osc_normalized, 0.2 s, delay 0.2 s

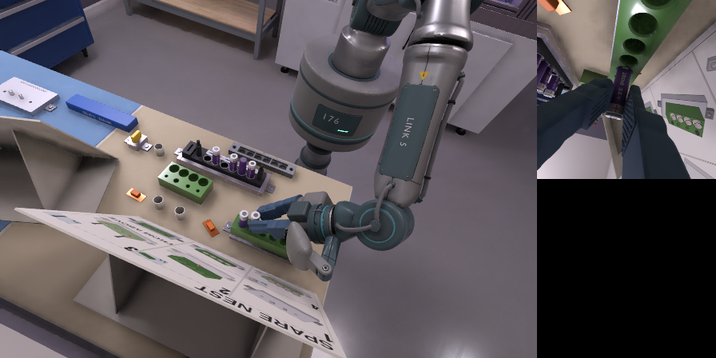R 663 -133 83, -8 -76 -65, 100 -10 0, 16. Base. Camera 950 -111 605, -61 -5 -79, -26 95 14

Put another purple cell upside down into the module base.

[0.007, 0.040, 0.059, 0.180, -0.018, 0.001, 0.77, 0.000, 0.000, 0.000]
